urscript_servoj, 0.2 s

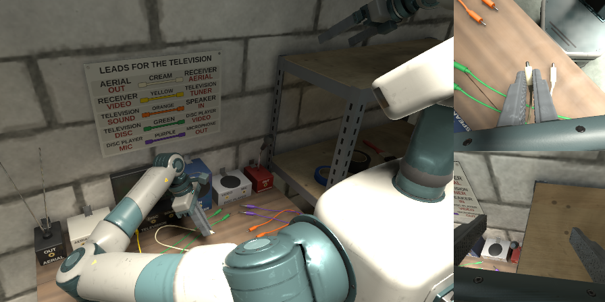R joints 3 126 33 120 105 -53 -127, 551 -331 621, 79 14 -59, 7 -99 -14, 128. L joints 54 33 -57 102 -95 95 -66, 531 108 76, -24 -33 -91, -81 58 0, 11. Torso joints 811. Base. Camera -127 425 817, 74 -43 -52, -48 -87 3
servoj([0.0458, 2.1914, 0.5712, 2.0972, 1.8317, -0.9254, -2.2232]) # right
rq_move(0) # right
servoj([0.9422, 0.5837, -1.0029, 1.7759, -1.6557, 1.6663, -1.1472]) # left
rq_move(234) # left
set_torso([0.811])
set_base([0.000, 0.000, 0.0000])

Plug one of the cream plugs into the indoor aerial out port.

servoj([0.0456, 2.1911, 0.5704, 2.0987, 1.8298, -0.9246, -2.2216]) # right
servoj([0.9495, 0.6499, -0.9229, 1.8512, -1.6361, 1.6500, -0.9180]) # left
rq_move(255) # left
set_base([0.000, 0.000, 0.0001])
